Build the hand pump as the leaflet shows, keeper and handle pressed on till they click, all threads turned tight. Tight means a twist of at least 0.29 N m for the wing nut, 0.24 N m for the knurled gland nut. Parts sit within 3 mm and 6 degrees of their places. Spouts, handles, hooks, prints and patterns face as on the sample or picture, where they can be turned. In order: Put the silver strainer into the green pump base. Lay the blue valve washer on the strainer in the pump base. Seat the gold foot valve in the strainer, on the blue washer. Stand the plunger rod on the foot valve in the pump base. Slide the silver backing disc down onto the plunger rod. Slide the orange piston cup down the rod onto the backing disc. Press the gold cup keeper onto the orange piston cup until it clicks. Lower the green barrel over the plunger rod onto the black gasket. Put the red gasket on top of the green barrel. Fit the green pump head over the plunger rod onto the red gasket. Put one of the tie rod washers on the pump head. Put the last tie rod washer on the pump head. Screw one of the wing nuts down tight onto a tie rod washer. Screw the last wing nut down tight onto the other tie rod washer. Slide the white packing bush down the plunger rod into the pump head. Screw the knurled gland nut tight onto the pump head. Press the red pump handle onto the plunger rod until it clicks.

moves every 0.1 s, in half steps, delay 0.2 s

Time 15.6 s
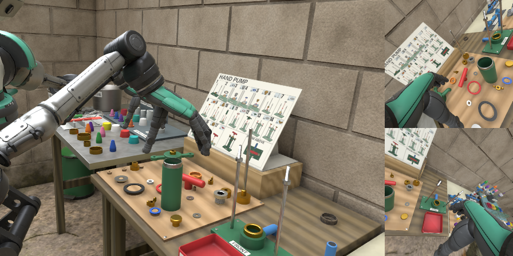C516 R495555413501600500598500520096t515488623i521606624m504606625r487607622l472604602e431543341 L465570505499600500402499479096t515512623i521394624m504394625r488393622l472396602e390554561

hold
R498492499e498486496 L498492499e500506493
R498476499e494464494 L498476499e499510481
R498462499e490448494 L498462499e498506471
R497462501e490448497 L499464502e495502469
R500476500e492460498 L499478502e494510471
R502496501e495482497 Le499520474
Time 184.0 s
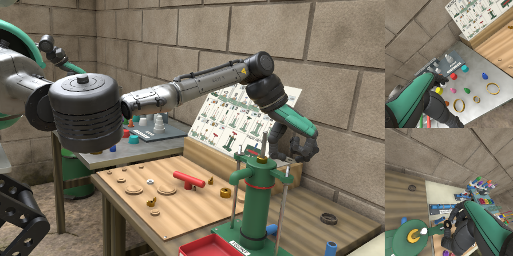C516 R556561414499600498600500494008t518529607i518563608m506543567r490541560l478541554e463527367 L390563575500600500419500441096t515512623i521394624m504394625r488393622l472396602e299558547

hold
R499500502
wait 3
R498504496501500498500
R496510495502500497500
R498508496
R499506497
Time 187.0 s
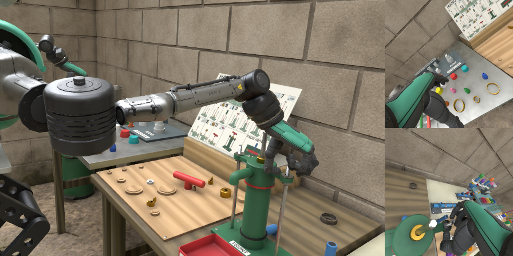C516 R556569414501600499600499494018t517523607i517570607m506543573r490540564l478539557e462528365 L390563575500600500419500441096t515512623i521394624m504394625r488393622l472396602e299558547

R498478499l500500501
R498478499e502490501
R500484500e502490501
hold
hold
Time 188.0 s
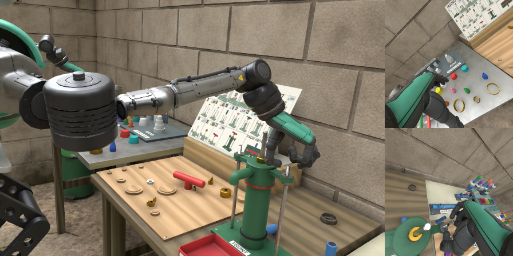C516 R556564414501600499600499494018t517523607i517571608m506543574r490540566l479539559e462526365 L390563575500600500419500441096t515512623i521394624m504394625r488393622l472396602e299558547

Rt501469511i500529508
Rt498477504
Ri501507499
Rt497496499
hold
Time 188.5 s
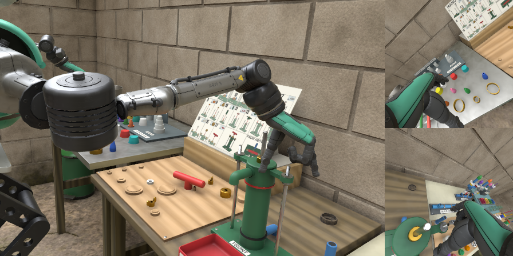C516 R556564414501600499600499494069t517490624i515605624m506543574r490540566l479539559e462526365 L390563575500600500419500441096t515512623i521394624m504394625r488393622l472396602e299558547

R499496502t499505501i500497501
R492482507t500511501i500492501
R480464514t500513501i500489501
R469446521t500511500i500488500
R461432531t500506500i500487500
R454428543i500487500
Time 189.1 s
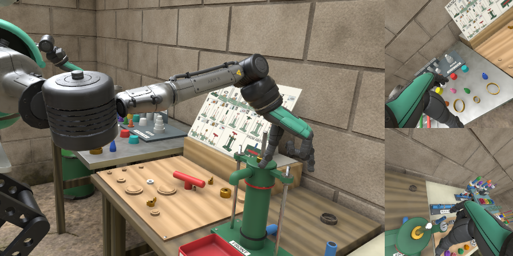C516 R554561415501600499600499494058t515497624i515597625m506543574r490540566l479539559e462525365 L390563575500600500419500441096t515512623i521394624m504394625r488393622l472396602e299558547

R449432556500498500500t500502498i500487500
R444442565t500508499i500488500
R439456569499498502500t500512500i500488500
R430484568499496502500t500512500i500490500
R425512565t500511500i500496500
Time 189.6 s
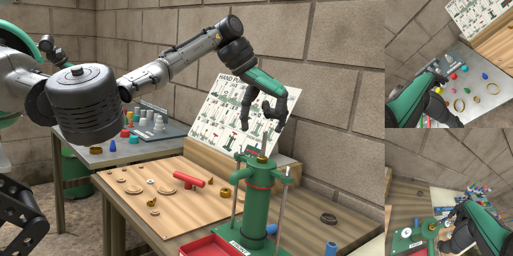C516 R541543428502600499600498494037t515507624i515576625m506543574r490540566l479539559e464524368 L390563575500600500419500441096t515512623i521394624m504394625r488393622l472396602e299558547

R426538556500496500500t500510500i500497500
R428554548t500499500i500499500e495506493
R431564543502498501500t500502500i500493499m500500498r500500499l500501499
R434568542502496501500i499499500m500501500r500500501l501500500
R435572541t500505500m500500501r500500501l500500501
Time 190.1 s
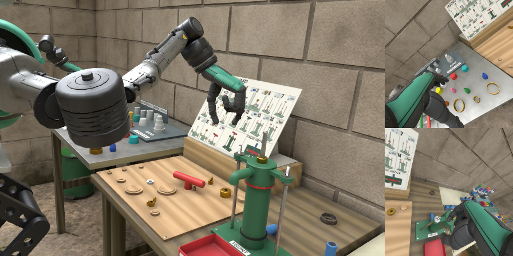C516 R522548445502600499600498497018t515522624i516567625m506543574r490540566l479539559e465526370 L390563575500600500419500441096t515512623i521394624m504394625r488393622l472396602e299558547

R436572539499496502500t500505500
R437574537t500504499i500497499m500500499r500500499l500500499
R438576536500496500500t500501500i500501500m500501500r500500499l501500500
R440578535t500501500i500501500
R440578535500498500500m500500501
